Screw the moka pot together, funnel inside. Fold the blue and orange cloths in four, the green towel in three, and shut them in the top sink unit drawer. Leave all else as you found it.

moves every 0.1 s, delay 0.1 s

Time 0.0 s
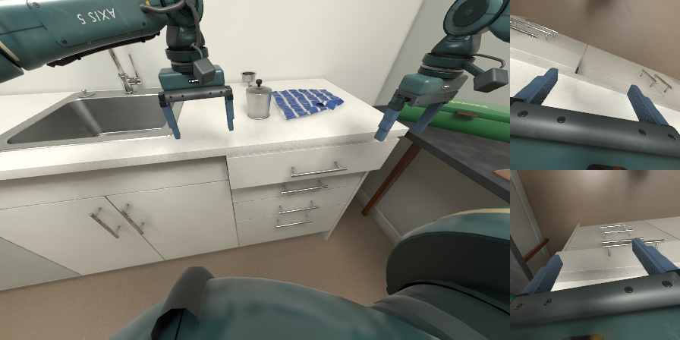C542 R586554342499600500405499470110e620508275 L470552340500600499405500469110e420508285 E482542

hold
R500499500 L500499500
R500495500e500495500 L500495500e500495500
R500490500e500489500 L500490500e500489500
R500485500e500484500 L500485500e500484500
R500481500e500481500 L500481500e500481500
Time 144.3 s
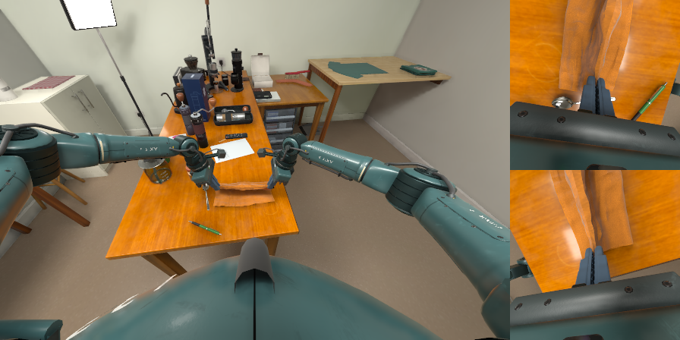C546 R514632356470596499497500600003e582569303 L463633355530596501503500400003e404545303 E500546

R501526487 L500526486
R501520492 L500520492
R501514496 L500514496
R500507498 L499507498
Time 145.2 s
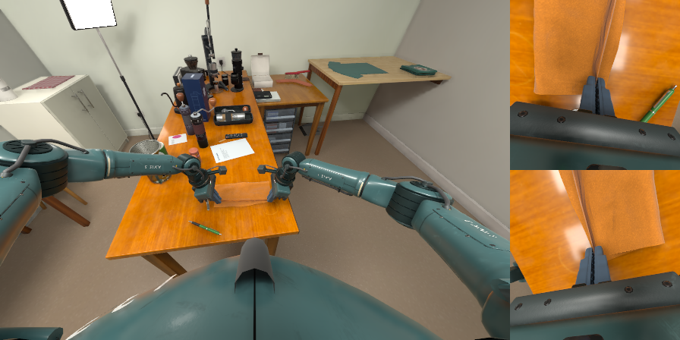C546 R514646349470595499497500600003e583575299 L463646348530596501503500400003e404551302 E500546

R500500500 L500500500
hold
hold
hold
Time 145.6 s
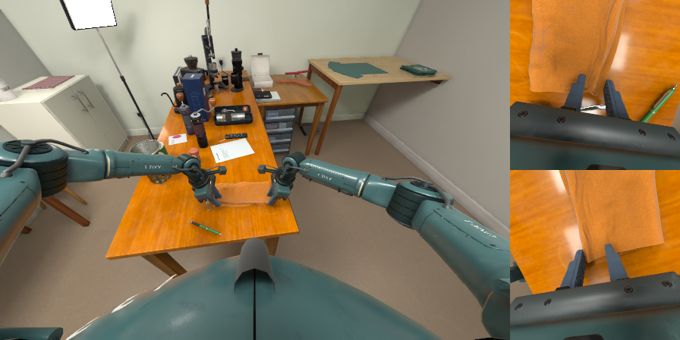C546 R514646349470595499497500600032e583575299 L463646348530596501503500400030e404551302 E500546

R500498500 L500498500
R500490499 L500490499
R500480499 L500480499
R500470499 L500470498500501500500
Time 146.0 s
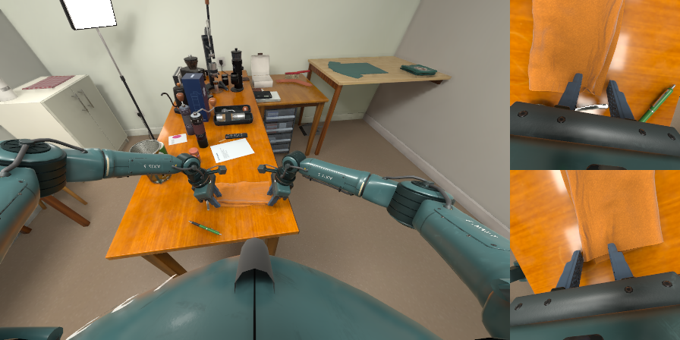C546 R514644349470595499497500600041e584574299 L463644348530596501503500400040e403550302 E500546

R501464499500501500515 L499465498501502501520
R504464503499505499500 L497465498503506503500e492474497
R508470507498510497500 L494470498506511506500
R512479513497516496500 L490479497509517510500
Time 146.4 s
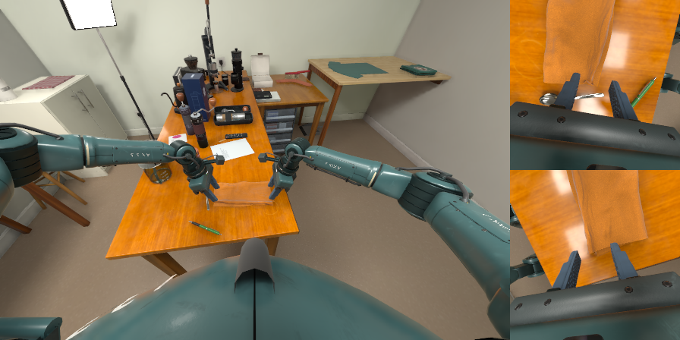C546 R514632349470596500498500600048e587568300 L463633348529596502501501400047e399541301 E500546

R516486517496521495500 L487487497511523513500
R519491520496524495500 L486492497512526515500
R520494520497525495500 L486494497511527516500
R521494520498526494500 L485494497510528517500
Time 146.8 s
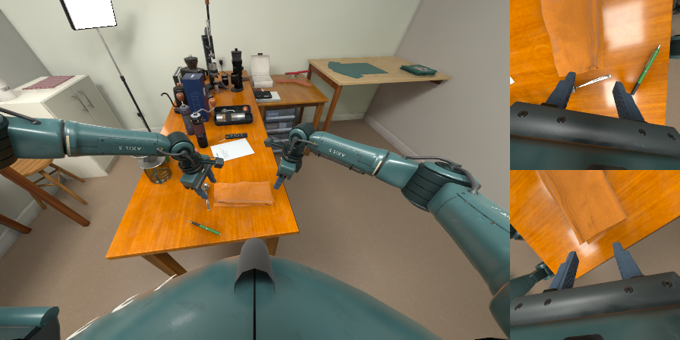C546 R521623356478598502529504596056e587564303 L457624346513599511467515407060e398533300 E500546

R521494521498526494500 L484494497509529519500e500491499
R520494520499525495500 L485494497507527519500e501494500
R518494518499523496500 L486494497506524518500e499498499
R515495515500519497500 L489495498504520515500e500501500
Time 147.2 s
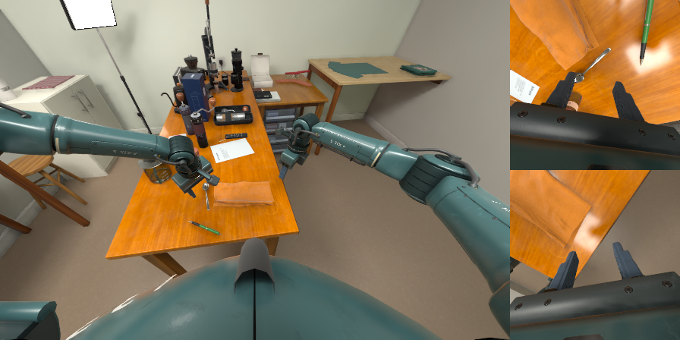C546 R530620365488599506562503578056e586561304 L451621345494597522429511431060e398529299 E500546

R511497512500515497500 L491497499502515512500e500500500
R506498507500508498500 L496498500501508507500e501499501
L499499500
R501500500
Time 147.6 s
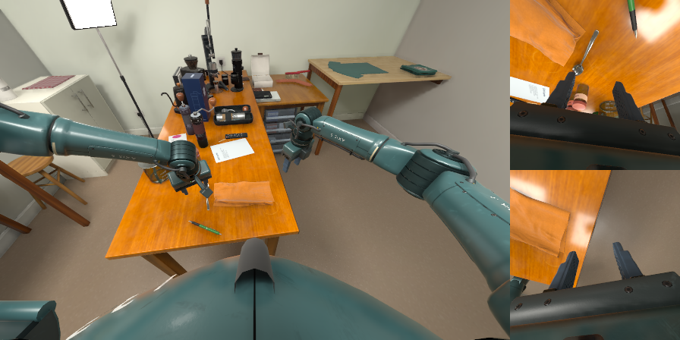C546 R535619370493599508578500562056e584559306 L447619345483594529414500449060e398529299 E500546

hold
hold
hold
R489504500502504500505 L508504500502503500500
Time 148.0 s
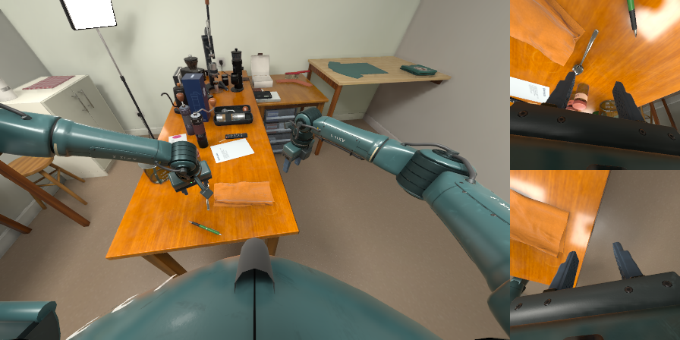C546 R535619370494599508578500563056e584559306 L447620345483594529414500449060e398529300 E500546

R477509500504508501500 L518509501504506500500
R466514499505511501500 L526513502505508501500
R460516500506513502500 L532515504507510502500
R454517499507514502500 L535517504508511502500
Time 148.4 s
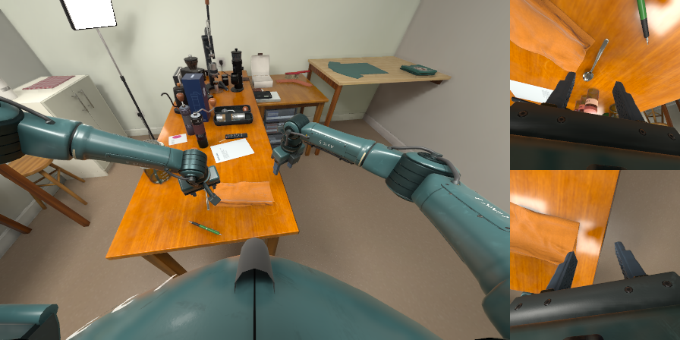C546 R524623370494599514585497552061e580561306 L455624345485592536410502457060e403531303 E500546

R453518499508515502500 L536518504508512502500
R451518499508516503500 L538519504508512502500
R452519499508516504500 L538518503508512502500
R452518499508515505500 L537518503509511503500
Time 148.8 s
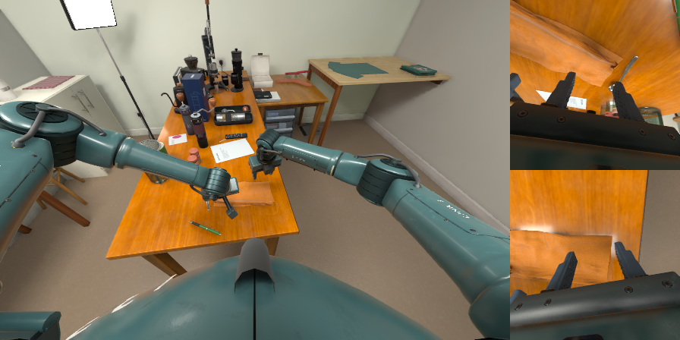C546 R504631369495596527595496531061e567566307 L471631347489586549403503474060e415538309 E500546

R456517499508514505500 L535516503508510503500
R463514500507512504500 L530514502507509503500e528514505
R472511500505509503500 L522510502505507502500e521509503
R485505500 L511505501e513503502
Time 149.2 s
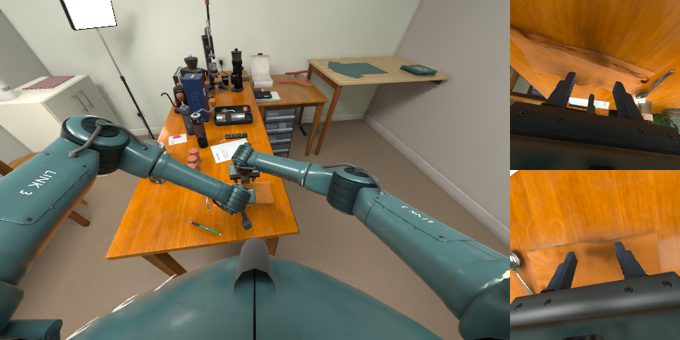C546 R487638369496593537599500512061e551571306 L485638348493580560401500488060e429546312 E500546

L503502501501501500500e505500501
R500499500500500500500
L500499500
hold
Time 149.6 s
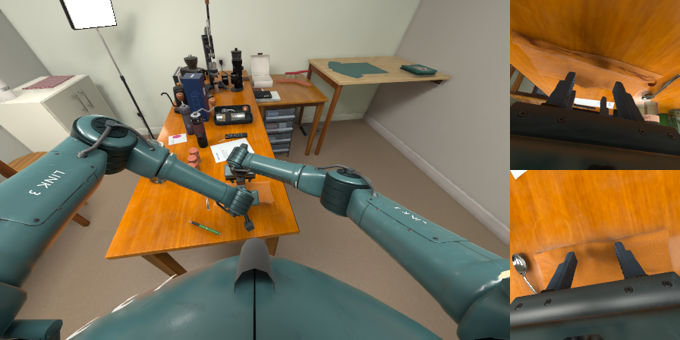C546 R484638369496592539600500510061e547572305 L487638348494579561400500490060e432546313 E500546

hold
R500508501 L501508501
R500516502 L501515503
R500520502 L502520503
R501520502 L502520503
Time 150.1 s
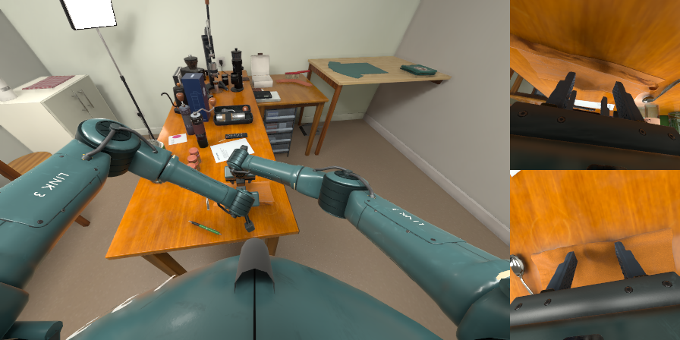C546 R484641370496592539600500510061e545573304 L487641349494579561400500490060e433548312 E500546

R500515501 L501516502
R500510501 L500510501
L500509500
R500508500
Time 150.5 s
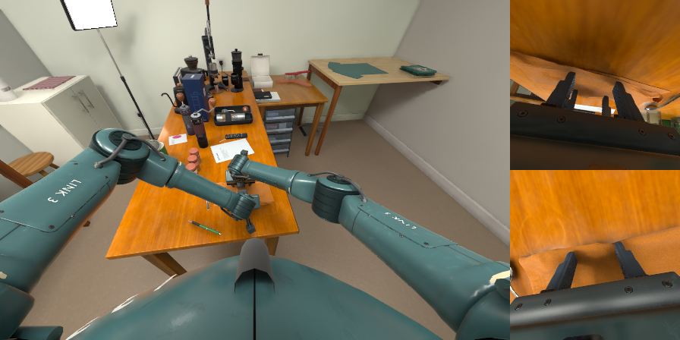C545 R484646371496592539600500510061e542574303 L488646350494578562400500490060e435553313 E500546

hold
hold
R500508500499500501490 L500509500498500499490
R500508500499500501490 L500509500498500499490
R500508500499500500490 L500509500498500499490
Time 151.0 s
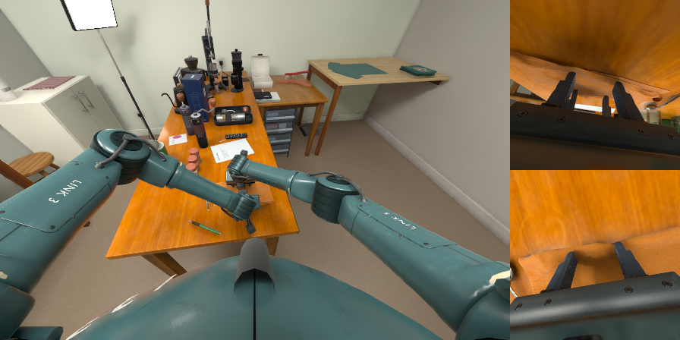C545 R484646371496592540600500510059e542574304 L488646351493578562400500490055e435553313 E500546

R500508500499500500490 L499509499498500499490
R501508500499500501490 L499509499498500499490
R502508500499501501490 L499509498498501499490
R502508500499501500490 L500509498498501499490
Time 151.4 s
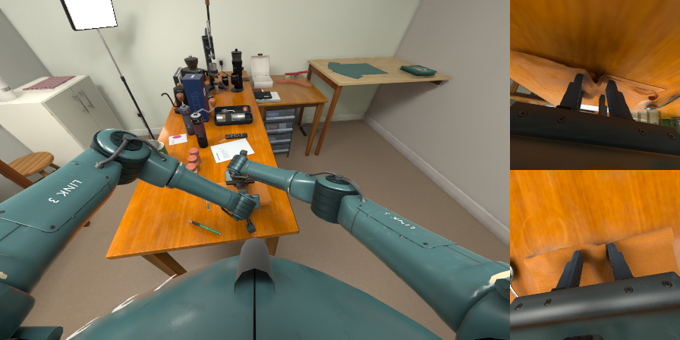C545 R484646371496592540599500510040e542574304 L488646351494578562401500490036e435553313 E500546

R500508499499500500490 L499509498498500500490
R500508499498500500490 L499509498498500500490
R501508499498500500490 L499509498497500499490
R501508499499500500490 L499509498497500499491
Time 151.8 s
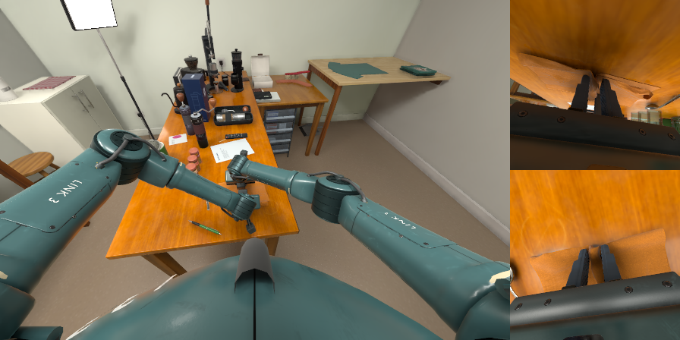C545 R484646371496592540600500510021e542574304 L488646351494578563400500491018e435553313 E500546

R501508500499500500493 L499509499498500500494
R501508500499500500494
hold
hold
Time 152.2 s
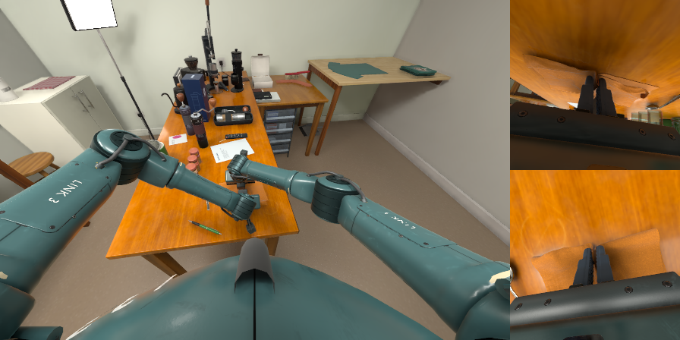C545 R484646371496592540599500510005e542574304 L488646351494578563400500491007e435553313 E500546

hold
hold
hold
hold
R501508500
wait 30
R501503499 L499504498
R501493498 L499494497
R501479496 L499481495
